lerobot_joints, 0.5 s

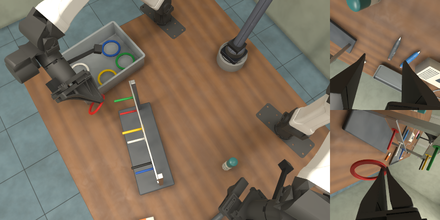R joints 5 33 69 65 33 -15, 458 -125 149, 3 84 -54, -47 49 73, 7. L joints -15 3 101 63 71 -11, 359 329 128, 29 -26 -92, 1 96 -27, 75. Camera 518 208 845, -24 -25 -94, -74 67 1
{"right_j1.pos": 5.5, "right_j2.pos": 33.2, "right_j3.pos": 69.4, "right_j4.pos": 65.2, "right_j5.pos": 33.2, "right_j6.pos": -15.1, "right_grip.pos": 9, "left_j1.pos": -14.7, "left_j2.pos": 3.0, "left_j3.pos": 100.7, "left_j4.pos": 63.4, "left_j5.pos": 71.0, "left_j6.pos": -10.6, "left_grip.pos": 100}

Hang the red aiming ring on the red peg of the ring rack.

{"right_j1.pos": 7.4, "right_j2.pos": 43.2, "right_j3.pos": 61.4, "right_j4.pos": 78.1, "right_j5.pos": 16.9, "right_j6.pos": -32.9, "right_grip.pos": 0, "left_j1.pos": -14.7, "left_j2.pos": 3.0, "left_j3.pos": 100.7, "left_j4.pos": 63.4, "left_j5.pos": 71.0, "left_j6.pos": -10.6, "left_grip.pos": 100}
